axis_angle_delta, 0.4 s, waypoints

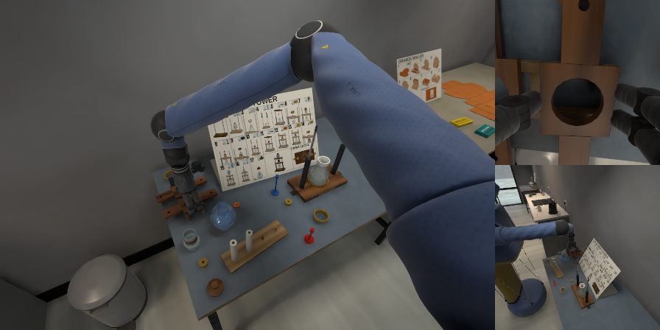R 724 109 50, -1 0 -100, -93 -38 1, 71, tips 0 -47 176, 15 46 178, -15 46 178. Base. Head -10 43. Camera 140 -17 771, 71 -13 -69, -18 -98 0

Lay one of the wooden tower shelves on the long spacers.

position: 0.5 -5.9 7.2; rotation: 0.18 -0.17 -0.97 0.7; gripper: 5.6; thumb: 0.0 1.5 -0.2; index: 0.0 -1.2 -0.1; middle: 0.0 -1.2 -0.1
base: 0.0 0.0 0.0
